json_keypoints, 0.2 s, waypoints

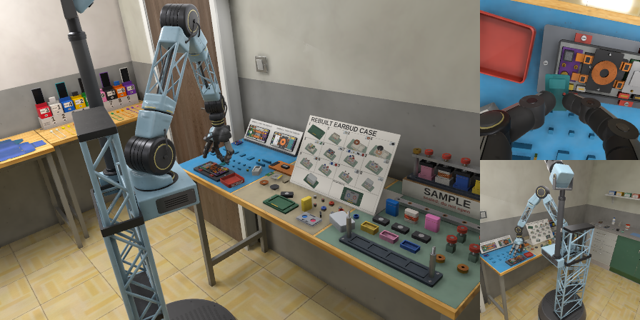R 456 350 86, 2 1 -100, -35 94 0, 7, tips 0 -17 176, 30 111 168, 0 13 178, -30 116 164. Camera -138 -1312 851, 34 85 -41, 90 -42 -12
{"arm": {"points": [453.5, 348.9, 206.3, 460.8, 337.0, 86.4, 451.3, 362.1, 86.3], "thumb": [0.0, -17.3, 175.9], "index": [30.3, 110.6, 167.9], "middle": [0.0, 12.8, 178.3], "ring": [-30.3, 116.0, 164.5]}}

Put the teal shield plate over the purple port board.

{"arm": {"points": [427.7, 355.1, 188.2, 431.3, 345.3, 68.2, 426.4, 364.7, 68.1], "thumb": [0.0, -14.7, 174.9], "index": [30.3, 110.5, 168.0], "middle": [0.0, 8.4, 176.5], "ring": [-30.3, 117.1, 163.1]}}
